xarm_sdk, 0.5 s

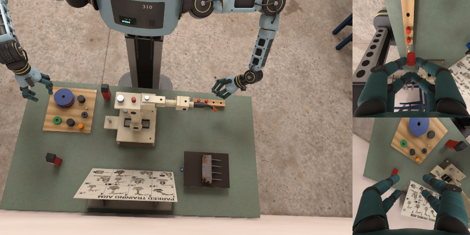R 391 -378 353, 21 15 -97, -57 82 0, 45, tips 19 -31 131, 19 30 131, -19 30 131, -19 -30 131. L 235 401 197, 1 -56 -83, 100 1 1, 11, tips 18 13 130, 19 -14 130, -19 -6 130, -19 5 130. Base. Camera 797 96 1325, -33 9 -94, -5 99 11
right.set_servo_cartesian([390.5, -377.8, 352.6, -180.0, 14.9, -144.9])
right.set_gripper_position(343)
right.move_thumb(18.6, -30.8, 131.3)
right.move_index(18.6, 30.5, 130.7)
right.move_middle(-18.6, 30.5, 130.7)
right.move_ring(-18.6, -30.5, 131.2)
left.set_servo_cartesian([234.7, 401.3, 197.1, 179.6, 34.3, 90.4])
left.set_gripper_position(86)
left.move_thumb(18.5, 13.4, 130.0)
left.move_index(18.6, -14.1, 130.3)
left.move_middle(-18.6, -5.5, 130.2)
left.move_ring(-18.6, 4.9, 130.1)
base.move(0.0, 0.0, 0.0)

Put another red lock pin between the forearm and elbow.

right.set_servo_cartesian([390.5, -378.0, 352.6, -180.0, 15.0, -144.9])
right.move_thumb(18.6, -30.2, 130.6)
right.move_index(18.6, 30.9, 130.7)
right.move_middle(-18.6, 30.9, 130.7)
right.move_ring(-18.6, -31.1, 130.7)
left.set_servo_cartesian([269.4, 339.9, 341.2, 180.0, 34.8, 90.4])
left.set_gripper_position(0)
left.move_thumb(18.5, 0.4, 124.9)
left.move_index(18.6, 6.3, 120.4)
left.move_middle(-18.6, 14.4, 118.6)
left.move_ring(-18.6, -14.6, 118.6)
base.move(0.0, -0.1, 0.0)
